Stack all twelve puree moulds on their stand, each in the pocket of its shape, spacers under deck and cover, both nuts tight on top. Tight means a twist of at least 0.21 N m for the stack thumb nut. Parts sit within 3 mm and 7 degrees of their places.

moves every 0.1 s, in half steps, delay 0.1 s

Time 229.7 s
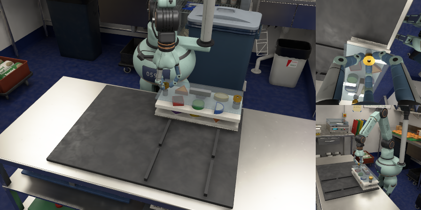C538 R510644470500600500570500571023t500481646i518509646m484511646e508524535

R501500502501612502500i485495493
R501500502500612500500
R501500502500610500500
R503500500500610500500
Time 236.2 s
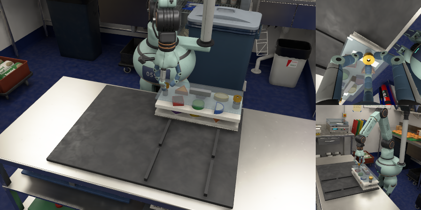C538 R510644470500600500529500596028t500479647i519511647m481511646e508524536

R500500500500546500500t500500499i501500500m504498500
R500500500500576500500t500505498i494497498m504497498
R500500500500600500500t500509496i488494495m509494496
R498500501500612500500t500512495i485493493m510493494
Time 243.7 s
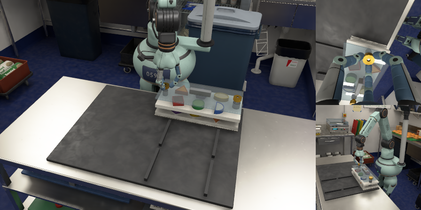C538 R510644470500600500574500567024t500480647i518510647m483510646e508524535

R500500500500614503500t500511495i485493493m512492494
R501500502501614502500
R501500502500612500500i486493493
R501500502500614500500
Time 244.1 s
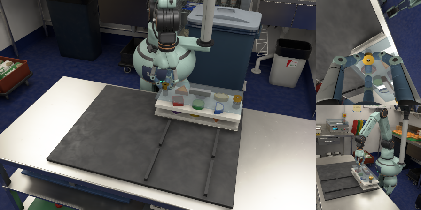C538 R510644470500600500600500500024t500480646i517510646m483510646e508524535

R501500502500616500500
R501500502500614500500
R503500500501614502500
R503500500501614502500
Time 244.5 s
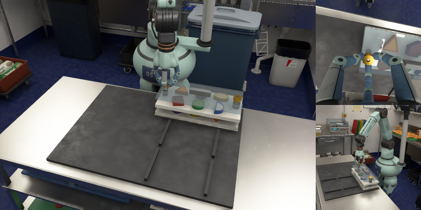C538 R510645470500600500566500425024t500480646i517510646m483510646e508524535

R503500500500616500500
R503500500498616501500
R503500500498614501500i488492494m513492493
R503500500500614500500
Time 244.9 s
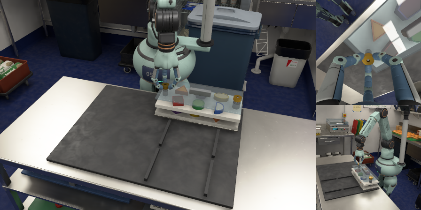C538 R510645470500600500486500401024t500480646i517510646m482510646e508524535

R502500499500616500500
R502500499500614500500
R503500500500614500500
R502500499500614500500
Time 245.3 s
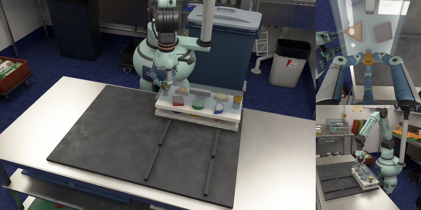C538 R510645471500600500410500456024t500481646i517510646m483510646e508524535

R502500499498614501500
R502500499498614501500
R502500499500614500500
R502500499500614500500
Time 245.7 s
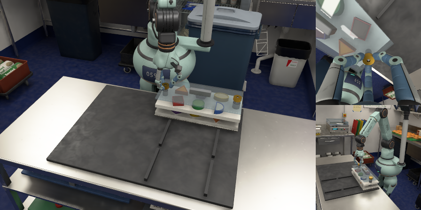C538 R510645471500600500407500538024t500481646i517510646m483510646e508524535

R502500499501614502500
R502500499500614503500
R502500499498606501500
R502500499500566500500
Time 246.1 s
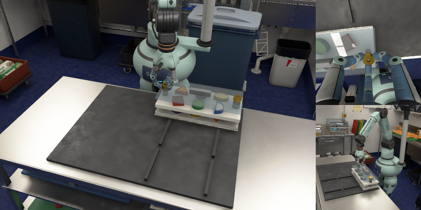C538 R510645471500600500466500594024t500481646i518510647m483510646e508524535

R500500500500524500500
R500500500500504500500t500509496i489493494m510492494
Rt500507497i491494496m508493496
Rt500505498i493496497m506495497
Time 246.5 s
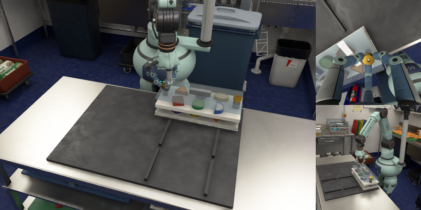C538 R510645471500600500476500597024t500481646i518510647m483510646e508524535

Rt500502499i497499499m502498499
R502500499500494500500t500499500i501501500m499501500
R502500499500476500500t500497500i502502500m497502500
R500500500500456500500i502501500m498501500
R500500500500426500500
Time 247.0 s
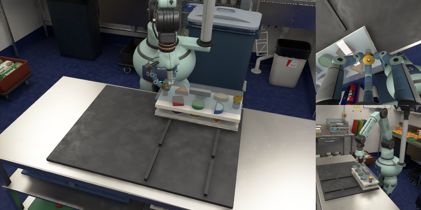C538 R511645470500600500464500593029t500478646i520512647m481511646e508524535

R500500500500400500500
R500500500502388499500
R500500500500388497500
R499500498500386497500t500499500m499500500
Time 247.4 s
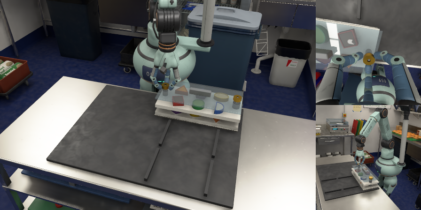C538 R511645470500600500411500545031t500477646i521512647m480511646e508524535

R500500500500386500500
R500500500500386500500
R500500500500386500500
R500500500500386497500
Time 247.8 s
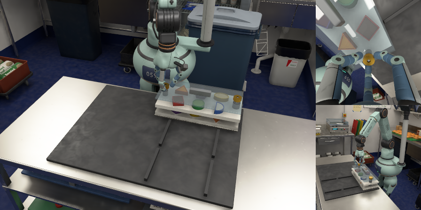C538 R511645470500600500407500462032t500476646i521512647m479511646e508524535

R500500500502386499500
R500500500500386500500
R500500500500386500500
R500500500502386499500
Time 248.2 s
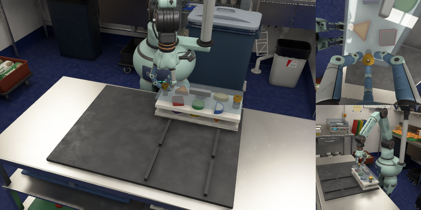C538 R511645470500600500478500402032t500476646i521512647m479511646e508524535

R500500500502386499500
R500500500499386498500
R500500500499388498500
R500500500500386500500
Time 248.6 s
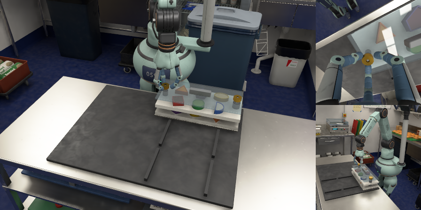C538 R511645470500600499550499413032t500476646i521512647m479511646e508524535

R500500500500386500500
R500500500502386499500
R500500500502386499500
R500500500500388500500
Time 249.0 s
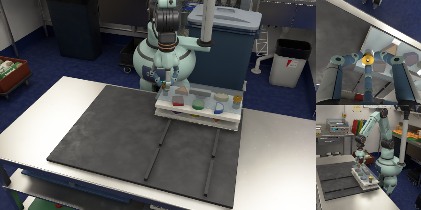C538 R510645470500600500600500492032t500476647i521512647m479511646e508524535

R500500500500386500500
R500500500500384500500
R500500500500386500500
R500500500499386498500
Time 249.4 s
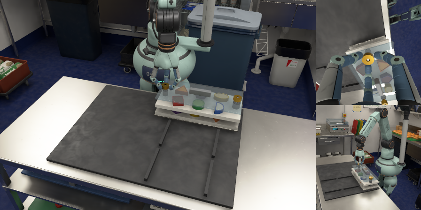C538 R510645470500600500578500562032t500476647i521512647m479511646e508524535

R500500500499394498500
R500500500500432500500
hold
hold
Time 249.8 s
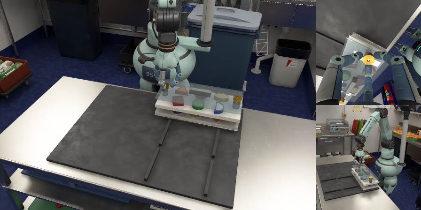C538 R511645470500600500528500596032t500476647i521512647m479511646e508524535

R500500500500500500500
hold
Rt500505500i495497499m504498500
R500500500500502500500
R500500500500506500500t500505500i498499500m504498500
R500500500500522500500t500499500i500500499m504498500
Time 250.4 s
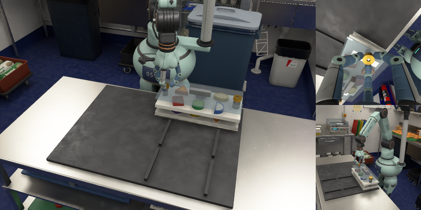C538 R510645470500600500529500596027t500479647i520511647m482510646e508524535

R500500500500544500500t500502499i498499499m501500500
R500502500500576500500t500506498i492496497m505497498
R500502500500602500500t500510496i488494495m508493495
R500500500500612500500t500510496i489494495m509492494
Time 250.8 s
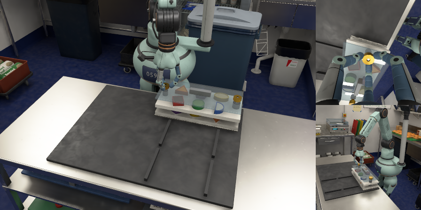C538 R511645470500600500567500575025t500480647i518510646m484511647e508524535

R500500500501612502500t500510496i489494495m510491494
R500500500501614502500t500511495i488493494m511491493
R500500500500614500500t500512495
R500500500498614501500m511491493
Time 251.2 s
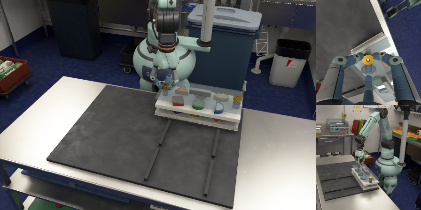C538 R510645470500600500600500500023t500480647i517510646m484510646e508524535

R501500502500616500500
R501500502500614500500i488492494
R501500502500612500500
R501500502500614500500
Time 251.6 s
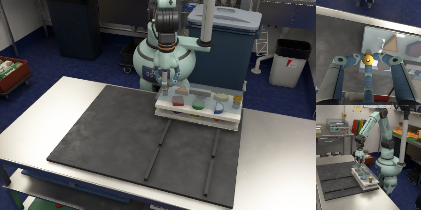C538 R510645470500600500557500418023t500480647i516510646m483509646e508524535

R501500502500614500500i490492495m512490493
R501500502501614502500
R503500500501614502500
R503500500498616501500
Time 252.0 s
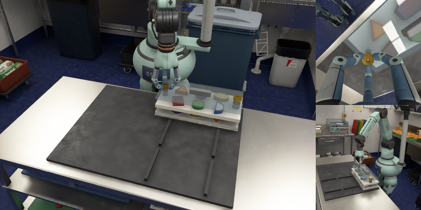C538 R510645470500600500486500401023t500480647i516510646m483509646e508524535

R503500500498614501500
R503500500500614500500
R503500500500614500500
R503500500498614501500
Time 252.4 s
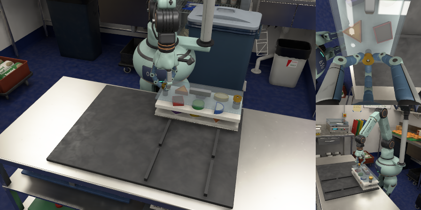C538 R510645470500600500415500447023t500480647i516511646m483510646e508524535

R503500500498612501500i491490495
R504500499500614500500
R503500498500614500500
R502500499500616500500
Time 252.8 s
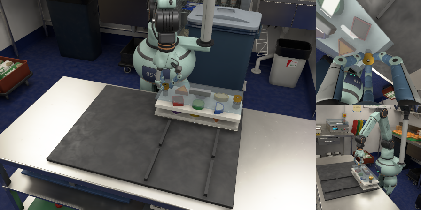C538 R510645471500600500407500538023t500481646i517511646m484510646e508524535

R502500499498614501500
R503500498501614502500
R502500499501608502500
R500500497500566500500
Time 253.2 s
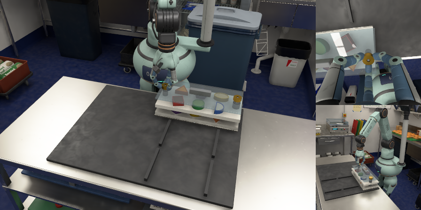C538 R510645471500600500466500594023t500481647i517510646m484510646e508524535

R502500499500524500500
hold
Rm511488493
Rt500509496i492493496m509491495
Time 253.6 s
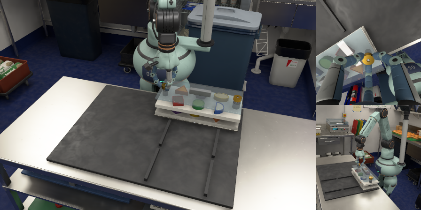C538 R510645471500600500477500597023t500480647i517510646m484510646e508524535

R500500497500498500500t500503499i497498499m503497499
R500500497500494500500t500499500i501500500m499501500
R500500497500476500500t500497500i503501500m497501500
R500500500499454498500t500497500
R500500500499424498500
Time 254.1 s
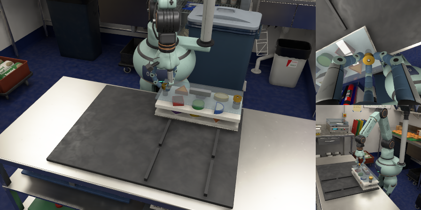C538 R510645470500600500460500591029t500478647i520512647m482511646e508524535

R500500500500400500500
R500502500500388500500
R500500500502388499500
R500500500502386499500m500501500
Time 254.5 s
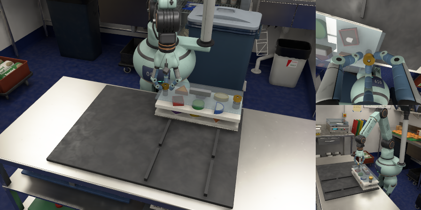C538 R510645470500600500406500535031t500477647i520512647m480511646e508524535

R500500500500386500500
R500500500499388498500m499500500
R500500500500388497500
R500500500502386499500
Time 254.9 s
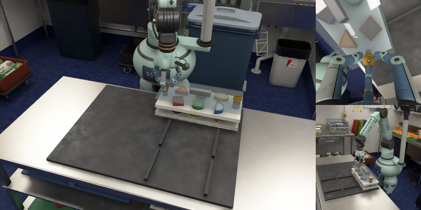C538 R511645470500600500412500453031t500477647i520512647m480512646e508524535

R500500500500384500500t500499500
R500500500500386500500
R500500500500386500500
R500500500502386499500
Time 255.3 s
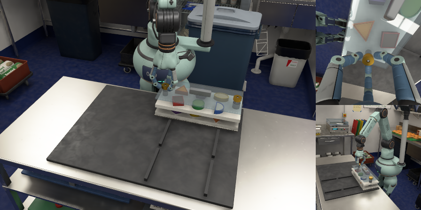C538 R510645470500600500478500402032t500476647i520512647m479512647e508524535

R500500500502386499500
R500500500500386500500
R500500500499386498500
R500500500502386499500
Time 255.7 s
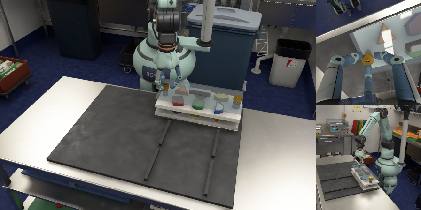C538 R511645470500600500559500419032t500476647i520512647m479512646e508524535

R500500500502386499500
R500500500500386500500
R500500500499384498500
R500500500500388500500
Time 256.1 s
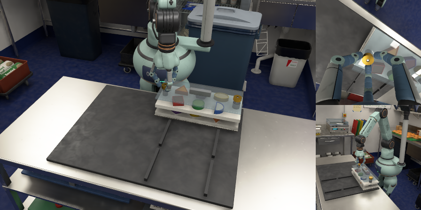C538 R511645470500600500600500492032t500476647i520512647m479512646e508524535

R500500500500386500500
R500500500500386500500
R500500500502384499500
R500500500502386499500
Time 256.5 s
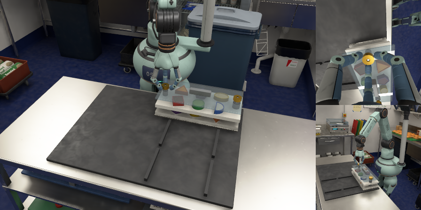C538 R511645470500600500571500570032t500476647i520512647m479512646e508524535

R500500500499394498500
R500500500499434498500
R500500500500476500500
hold
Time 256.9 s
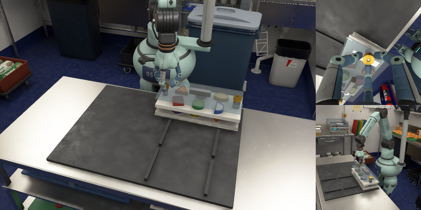C538 R510645470500600500528500596032t500476647i521512647m479512646e508524535

hold
R500500500500502500500t500506500i495497500m504498500
R500500500500506500500
R500500500500522500500i499500500m504498500
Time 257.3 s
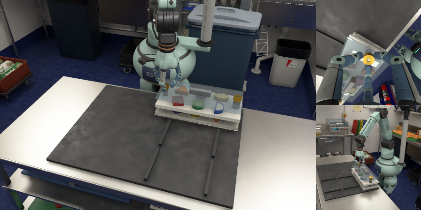C538 R510645470500600500530500596027t500479647i519511647m482510647e508524535

R500500500500544500500t500500499m504498500
R500502500500574500500t500503499i496498499m501499500
R500502500500596500500t500510496i486492494m510493495
R500500500501606502500t500517493i480489490m516488490
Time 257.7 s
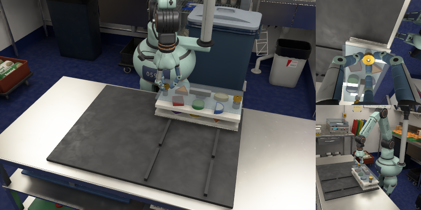C538 R511645470500600500573500569025t500480647i518510647m484511647e508524535

R500500500501608502500t500521490i476486485m522485485
R500500500498610501500t500522489i475485484m524484484
R500500500498608501500t500523488i475484483m524484483
R501498502500608500500
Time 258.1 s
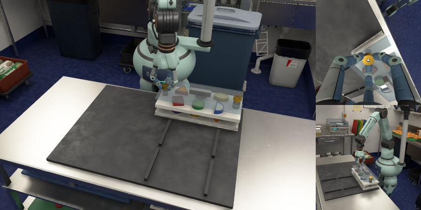C538 R510645470500600500600500495022t500481647i516510646m485510646e508524535

R501498502500608500500m523483483
R501500502500608500500
R501500502500608500500
R501498502500608500500
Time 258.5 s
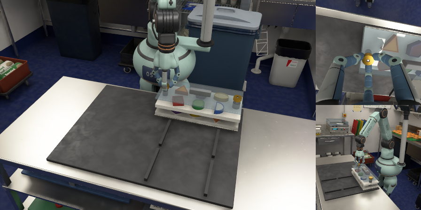C538 R510645470500600500557500418022t500480647i515510646m484509646e508524535

R501498502500608500500
R501500502500610500500
R503500500500608500500i477483484
R503498500500608500500
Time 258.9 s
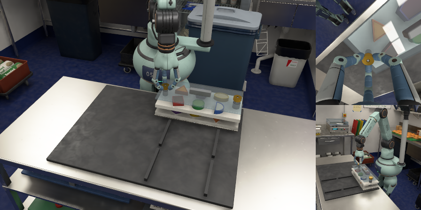C538 R510645470500600500490500401022t500481647i515510646m484510646e508524535

R503498500500610500500
R503500500500610500500
R503500500498608501500
R504498499498608501500m523481483
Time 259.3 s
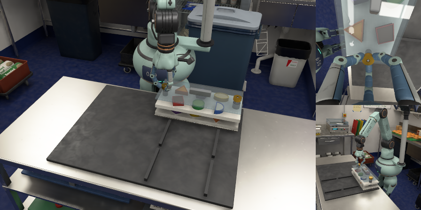C538 R510645471500600500421500439022t500481647i516509646m485511646e508524535

R504500499500606500500
R503500498500602500500m521479483
R505500496500592500500i473486483
R504500495498582501500
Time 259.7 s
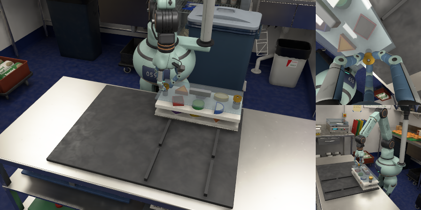C538 R510645471500600500401500516022t500481647i520507647m487510645e508524535

R502500493498572501500i470488482m519480484
R501498494500560500500
R500498493500552500500i468490482m517480485
R500500493500542500500
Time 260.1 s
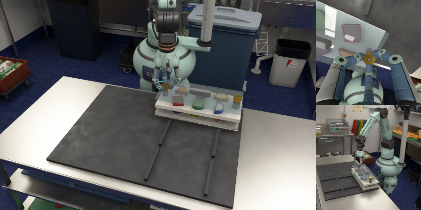C538 R511645471500600500414500551022t500482647i522506647m487510645e508524535

R498500494498534501500i467492482
R498500494500522500500i466493482m516478485
Ri468495483m518476484
hold
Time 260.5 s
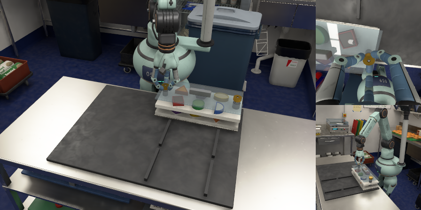C538 R510645470500600500423500564022t500482646i519504646m485512646e508524535

Ri469497483m518475483
R500500500498504501500
R500500500498520501500i468498483m518474483
R500500500500532500500
R500500500500524500500i468500483m518473483
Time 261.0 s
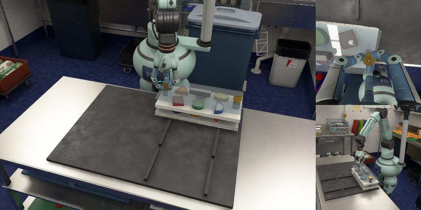C538 R510645470500600500431500572022t500482646i519503646m486513646e508524535

Rt501521489i467502484m517471483
R500498500500504500500
Rt501521489i467504484m516470483
Rt501516492i474501488m515477487
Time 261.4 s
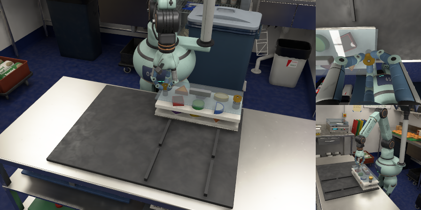C538 R510645470500600500434500575022t500482646i519503646m486513646e508524535

R501500502500502500500t500505498i492499497m506493497
R501498502500500500500t500499500i501500500m499500500
R500498500500498500500t500497500i502502500m497501500
R500494500t500495500i503504500m495501500
R500480500500502500500t500482500i513512500m483506500
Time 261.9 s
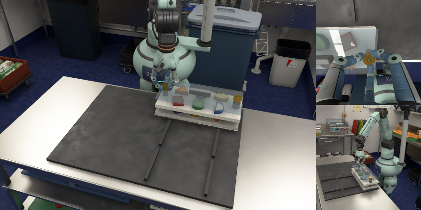C538 R510645470500600500433500574028t500479647i522504646m484515646e508524535

R498464501498506501500t500472500i526520499m473511500
R494442502t500473500i523520500m474511501
R488424504500502500500i514513500m483507500
R478414507
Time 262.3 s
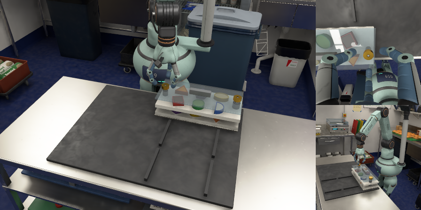C538 R509633471500600499435501576085t500450647i545524647m457526647e507521543

R469414509
R459424512i500501500
R453438514
R457458513
